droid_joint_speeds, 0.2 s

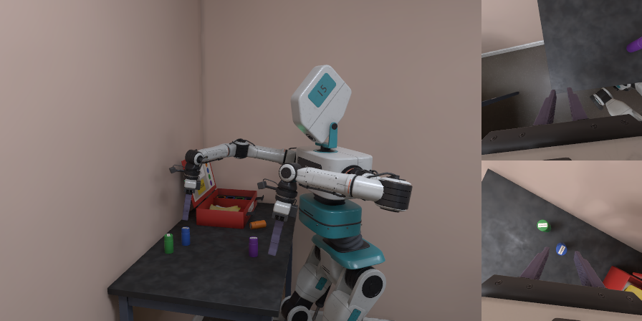R joints 101 27 -101 64 -85 82 46, 628 -213 142, 17 -3 -99, -17 -98 0, 64. L joints 117 68 -105 123 -85 85 23, 417 285 172, 20 -2 -98, -50 -86 -9, 29. Torso joints 324. Base. Camera 836 1263 669, -29 -94 -19, -95 30 0

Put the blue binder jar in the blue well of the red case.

[-0.12, 0.04, -0.03, 0.06, -0.07, -0.13, 0.03, 0.55, 0.00, 0.00, 0.00, 0.00, 0.00, 0.00, 0.00, 0.78, 0.000, 0.000, 0.000, 0.00]
